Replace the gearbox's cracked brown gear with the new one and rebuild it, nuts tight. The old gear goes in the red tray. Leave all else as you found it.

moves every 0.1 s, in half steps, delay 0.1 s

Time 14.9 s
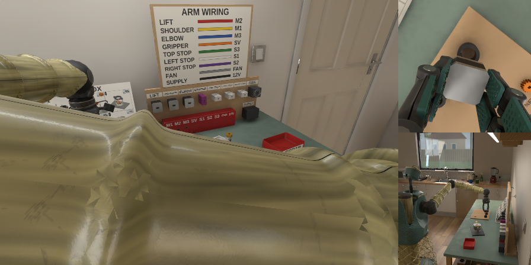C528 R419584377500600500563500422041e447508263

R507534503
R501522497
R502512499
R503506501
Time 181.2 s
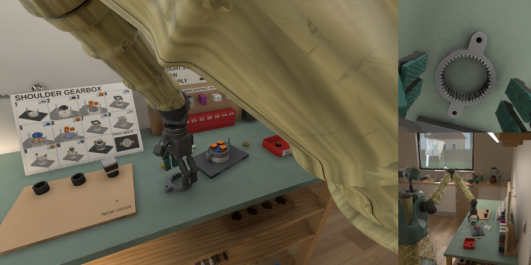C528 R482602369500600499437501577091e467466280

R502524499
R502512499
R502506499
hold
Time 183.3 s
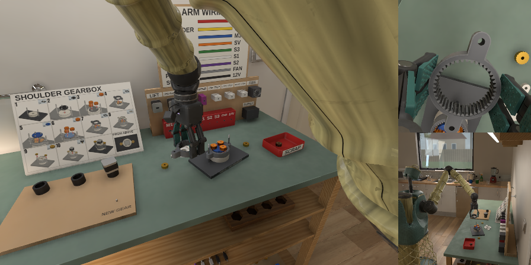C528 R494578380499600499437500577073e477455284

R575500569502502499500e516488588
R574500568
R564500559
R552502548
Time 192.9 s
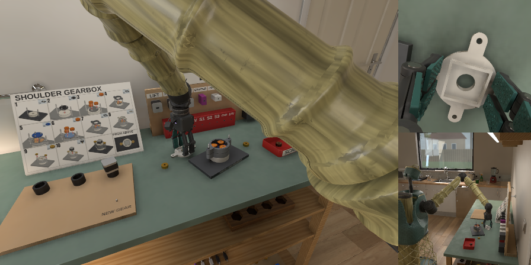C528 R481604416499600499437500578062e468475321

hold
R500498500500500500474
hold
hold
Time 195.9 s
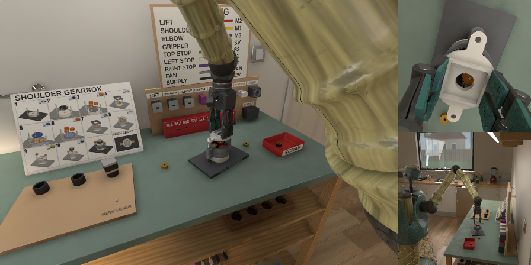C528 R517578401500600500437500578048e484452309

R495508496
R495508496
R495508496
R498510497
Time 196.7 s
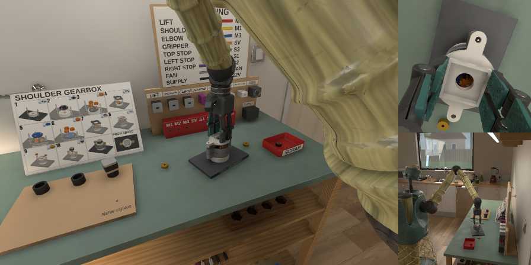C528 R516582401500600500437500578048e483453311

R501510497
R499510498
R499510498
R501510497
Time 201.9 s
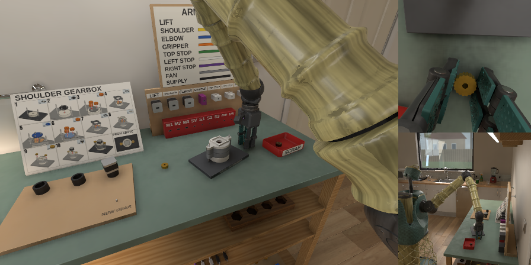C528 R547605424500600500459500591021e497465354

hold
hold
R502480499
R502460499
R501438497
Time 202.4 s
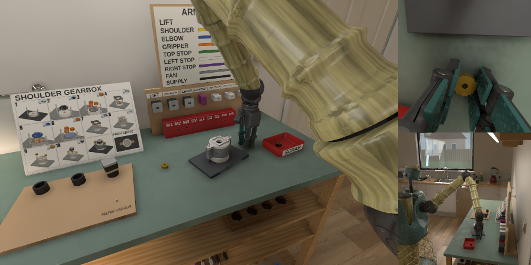C528 R547604425500600500459500591021e496465353

R501424497
R501414497
R497414495500502500500
R478430483500508500500
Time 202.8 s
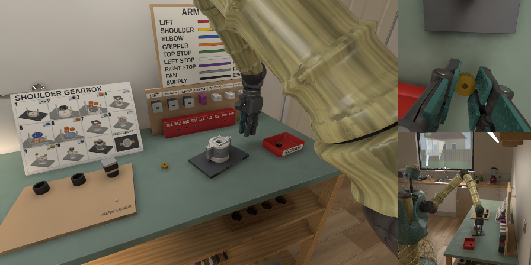C528 R547586424500600500459500591021e493459341

R456450470498516501500
R438474456497522499500
R430490447500524500500
R437498450500522500500
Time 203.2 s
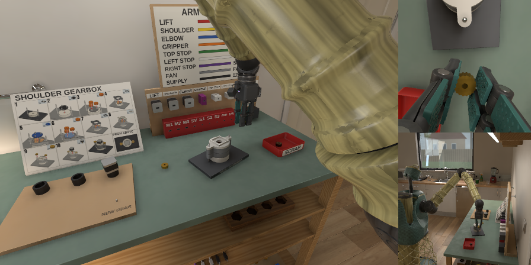C528 R537577417500600500471500596021e483460325

R448500461498518501500
R467506476498512501500
R482510485498506501500
R493510492
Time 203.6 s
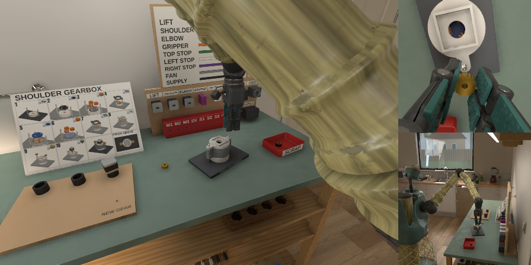C528 R527578409500600500483500598021e477462318

R499508498501502502500
hold
hold
hold
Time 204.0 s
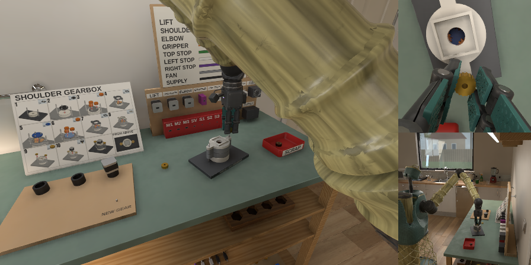C528 R526579409499600500484500599021e477462318

R499500498
R499504498
R499508498
R499510498
R499508498
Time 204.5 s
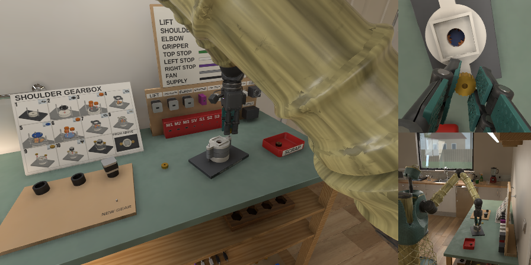C528 R526581409499600500484500599021e477463319

R502508499
R502508499
R502508499
R499508498
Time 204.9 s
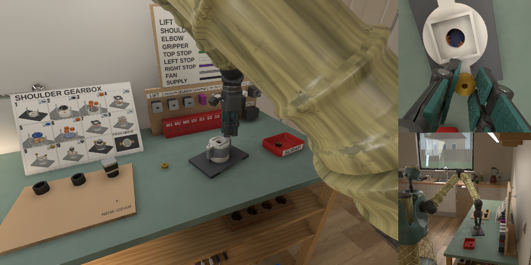C528 R526583409499600500484500599021e477463320

hold
hold
R501498497
hold
hold
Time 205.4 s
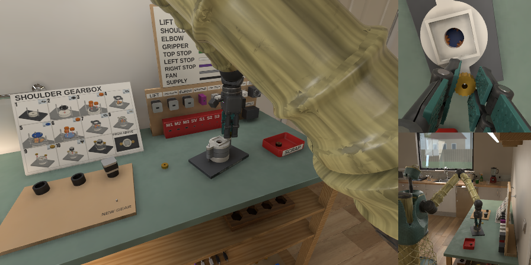C528 R526584409500600500484500599021e477463320

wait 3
R500498496499524498500
R501500497497552499500
R501500497497580499500
R501500497499600498500
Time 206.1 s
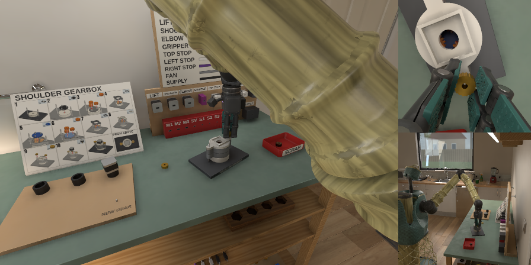C528 R526584409500600500510500600021e471470319

R501500497499610498500
R501500497499612498500
R501500497499610498500
R502498496499610498500
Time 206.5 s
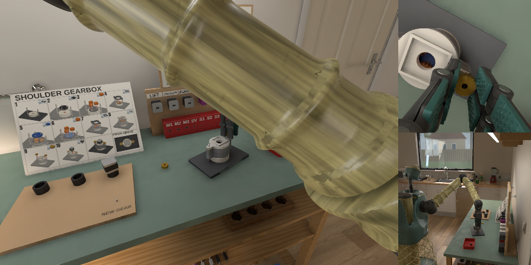C528 R526584409499600500572500569021e463481319

R502498496499610498500
R503498498499608498500
R503498498500606500500
R503498498500604500500
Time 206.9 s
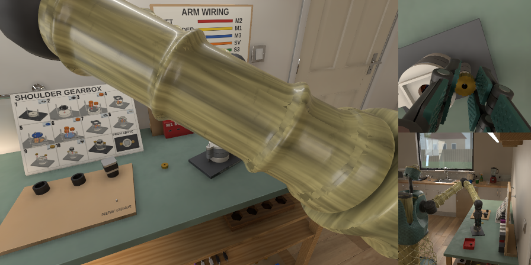C528 R526584409499600500600501494021e455494318

R503498498499606498500
R503498498499606498500
R503498498499606498500
R503498498499606498500
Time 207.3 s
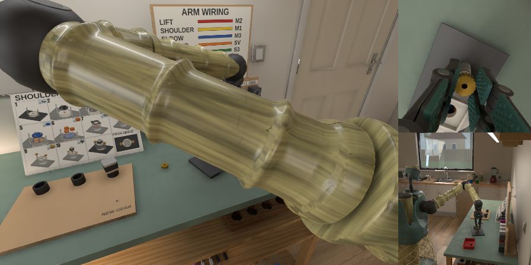C528 R526584409499600501559501419021e450507319

R503498498499606498500
R503498498501606497500
R503498498499606498500
R503498498499606498500
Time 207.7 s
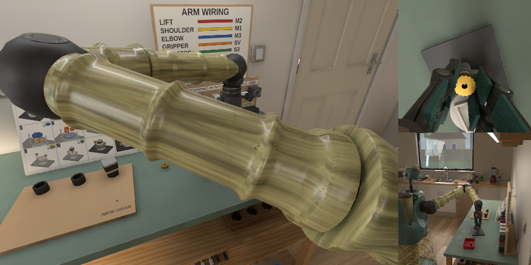C528 R526584409499600500494500400021e448514319

R503498498501606497500
R503498498499606498500
R503498498499598498500
R503498498499582498500
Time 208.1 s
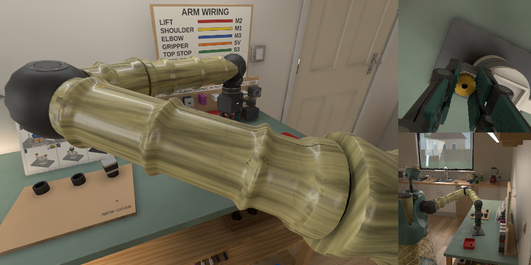C528 R526584409500600500425500434021e446523320

R503498498500558500500
R503498498500530500500
hold
hold
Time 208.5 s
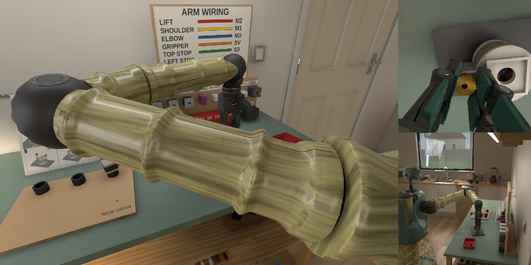C528 R525584409500600500404500473021e446527320

R502498499500500500500
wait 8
R503498498499474498510
R503498498499446498500
R503498498500422500500
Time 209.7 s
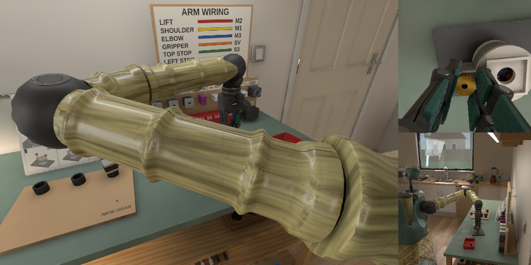C528 R526584409501600500408501460030e446525320

R502498499501406502500
R500498500501398502500
R502498499500396500500
R501498497500394500500
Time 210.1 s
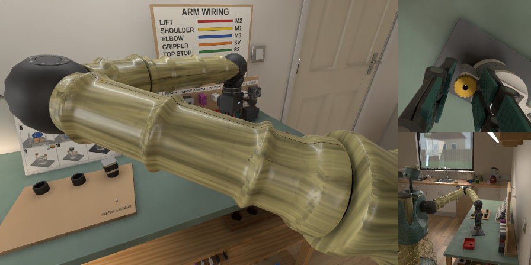C528 R526584409500600500456500410031e448517320

R499500498500396500500
R499500498502396499500
R499498498501396502500
R502498499501396502500
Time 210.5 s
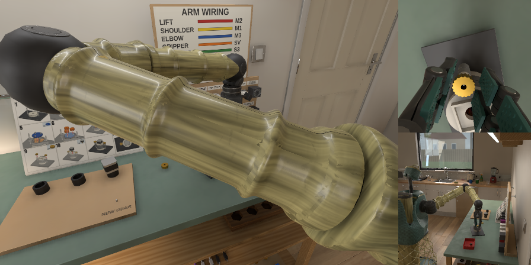C528 R526584409500600500533500406031e450507319

R502498499500396500500
R499498498500394500500
R497498499500396500500
R502498499500396500500e517458497
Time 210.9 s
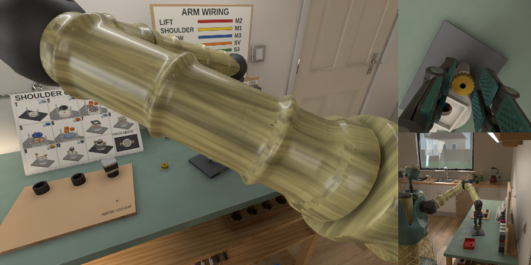C528 R526584409499600500591500458031e454497319

R502498499501396502500
R499500498501394502500
R499498498500394500500
R501498497500392500500
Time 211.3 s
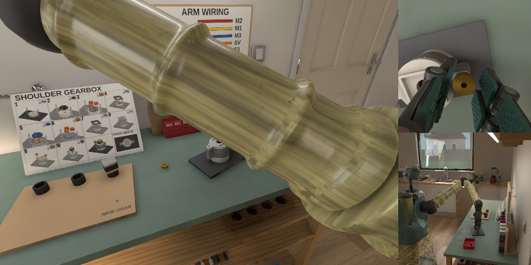C528 R526584409499600499594501535031e460486319

R499500498501390502500
R500498500501390502500
R501498497500390500500
R499498498502400499500
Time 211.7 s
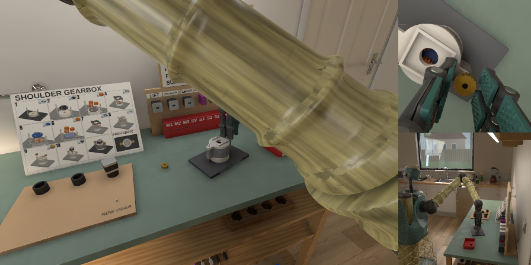C528 R526584409499600499547501588031e466476319

R499498498502418499500
R500498500500452500483
R502498499500504500500
R500500500500552500500
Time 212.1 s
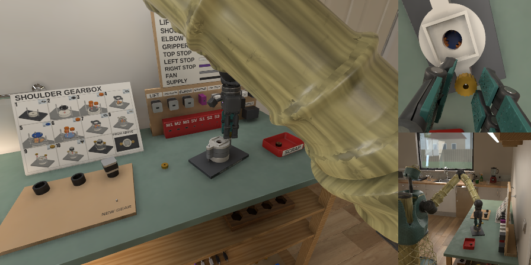C528 R526583409500600499490501600026e474467320

R501500497500586500500
R501500497500606500500
R501500497499612498500
R501500497499612498504
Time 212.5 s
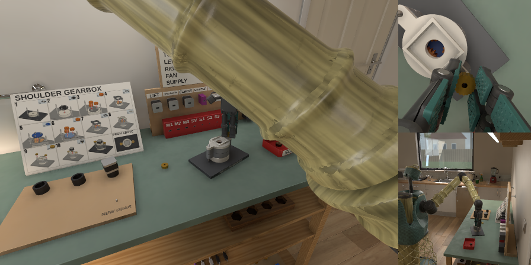C528 R526583409499600500553501585021e464479319

R502500499499612498500
R502500499499610498500
R502500499499608498500
R502500499500606500500
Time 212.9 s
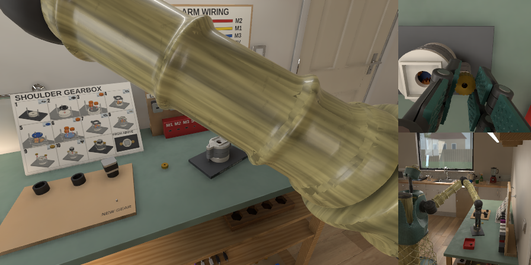C528 R526584409499600499598501518021e456493319

R502500499501604497500
R502500499501604497500
R502500499499606498500
R503500498499606498500
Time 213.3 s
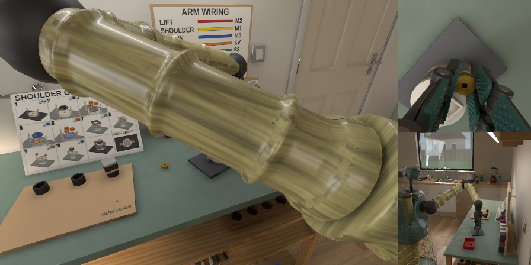C528 R526584409499600500587501451021e452501318

R503500498499604498500
R503500498499604498500
R503500498499604498500
R503498498499604498500
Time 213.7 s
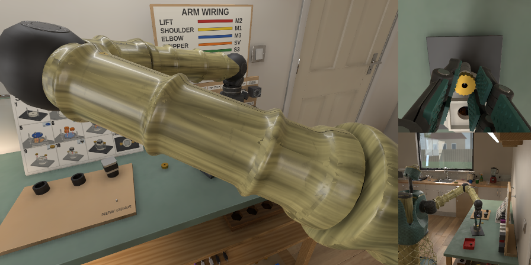C528 R526584409499600500526501404021e449511319

R503498498499604498500
R503498498499604498500
R503498498499604498500
R504498500499604498500
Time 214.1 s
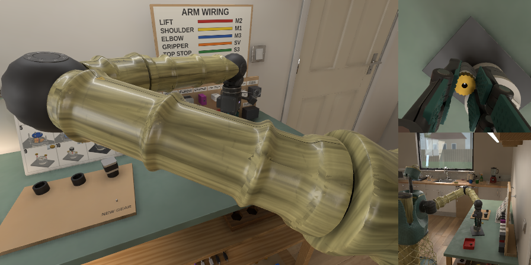C528 R526584409499600501442500419021e446522319

R504498500499594498500
R504498500499576498500
R504498500499548498500
R503498498499520498500
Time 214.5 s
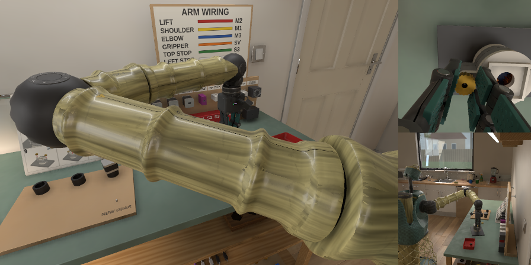C528 R526584409500600500405500469021e446527320

hold
hold
R502498499500500500500
hold
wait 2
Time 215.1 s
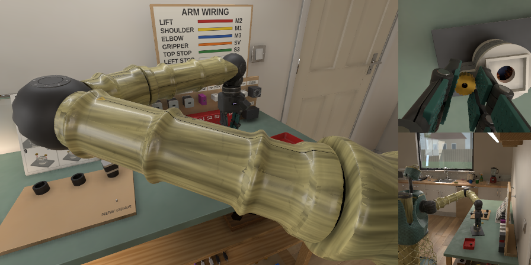C528 R526584409500600500403500474021e446527320

R502498499500500500500
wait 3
R502498499500472500510
R503498498500444500500
R503498498500422500500
R502500499500404500500
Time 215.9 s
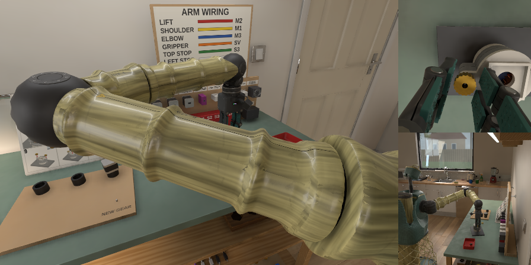C528 R526584409500600500414500449031e446524320

R500500500500396500500
R500498500500396500500
R501498497500396500500
R501498497503396501500
